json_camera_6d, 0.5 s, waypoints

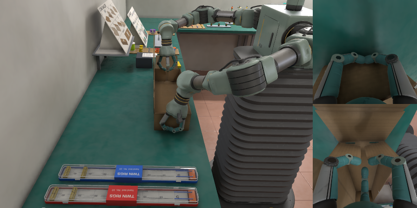R 67 -194 1448, 5 94 33, 87 12 -48, 20, tips 0 -18 132, 15 8 132, -16 9 132. L 50 110 1059, -32 81 49, -82 2 -58, 5, tips 0 6 132, 6 -3 131, -17 -9 128. Base. Camera 1436, 2 -86 -50
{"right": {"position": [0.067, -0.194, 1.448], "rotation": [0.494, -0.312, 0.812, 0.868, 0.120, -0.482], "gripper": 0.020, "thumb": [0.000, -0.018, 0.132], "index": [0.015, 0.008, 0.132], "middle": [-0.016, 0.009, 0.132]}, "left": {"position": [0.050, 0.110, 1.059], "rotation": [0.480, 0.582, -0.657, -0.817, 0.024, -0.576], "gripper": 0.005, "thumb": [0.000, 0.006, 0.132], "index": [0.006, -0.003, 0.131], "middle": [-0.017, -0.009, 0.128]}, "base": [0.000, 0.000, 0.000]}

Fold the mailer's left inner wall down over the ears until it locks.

{"right": {"position": [0.068, -0.185, 1.455], "rotation": [0.497, -0.319, 0.807, 0.865, 0.110, -0.489], "gripper": 0.036, "thumb": [0.000, -0.029, 0.139], "index": [0.027, 0.016, 0.140], "middle": [-0.015, 0.009, 0.133]}, "left": {"position": [0.050, 0.130, 1.073], "rotation": [0.470, 0.586, -0.659, -0.820, 0.015, -0.572], "gripper": 0.000, "thumb": [0.000, -0.002, 0.127], "index": [-0.002, 0.002, 0.125], "middle": [-0.014, -0.008, 0.127]}, "base": [0.000, 0.000, 0.000]}
